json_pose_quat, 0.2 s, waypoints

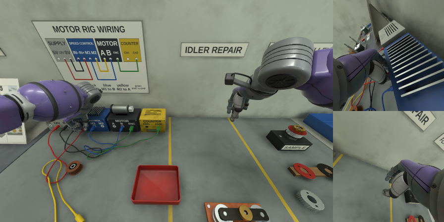R 454 -308 194, 0 0 -100, 87 -50 0, 26, tips 15 26 124, 23 67 125, 6 67 125, -10 40 66. L 646 315 47, -1 1 -100, -12 -99 0, 5, tips 10 -38 123, 20 -59 126, 1 -57 125, -10 -42 57. Base. Camera 180 -15 445, 79 -15 -59, -18 -98 0
{"right": {"position": [0.454, -0.308, 0.194], "rotation": [0.001, 0.866, 0.501, -0.001], "gripper": 0.026, "thumb": [0.015, 0.026, 0.124], "index": [0.023, 0.067, 0.125], "middle": [0.006, 0.067, 0.125], "ring": [-0.010, 0.040, 0.066]}, "left": {"position": [0.646, 0.315, 0.047], "rotation": [0.002, -0.998, 0.059, 0.005], "gripper": 0.005, "thumb": [0.010, -0.038, 0.123], "index": [0.020, -0.059, 0.126], "middle": [0.001, -0.057, 0.125], "ring": [-0.010, -0.042, 0.057]}, "base": [0.000, 0.000, 0.000]}

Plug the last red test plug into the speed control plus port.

{"right": {"position": [0.457, -0.308, 0.192], "rotation": [0.002, 0.867, 0.497, -0.001], "middle": [0.007, 0.068, 0.125]}, "left": {"position": [0.643, 0.318, 0.047], "rotation": [0.000, -0.998, 0.063, 0.000], "gripper": 0.000, "thumb": [0.016, -0.051, 0.119], "index": [0.022, -0.048, 0.122], "middle": [0.006, -0.049, 0.121], "ring": [-0.010, -0.043, 0.056]}}
